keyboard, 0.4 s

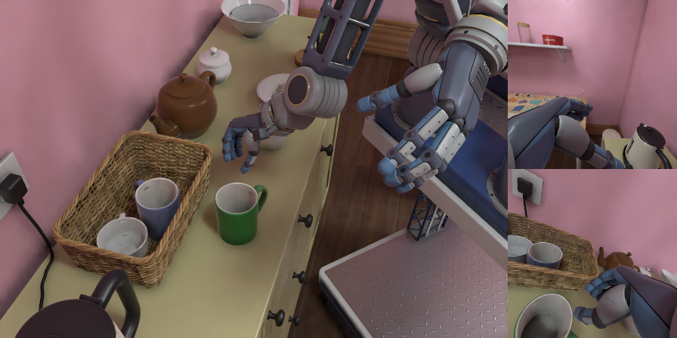R -31 621 652, -25 94 -21, -64 0 77, 28, tips 12 19 105, 18 59 105, 4 60 105, -10 60 102. L 119 311 363, -80 59 -8, -6 5 100, 81, tips 13 10 103, 18 -89 104, 3 -89 105, -11 -90 102. Camera 762, 0 70 71, 100 0 0

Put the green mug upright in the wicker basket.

R> d44 f20 s4 k1 e12 l3
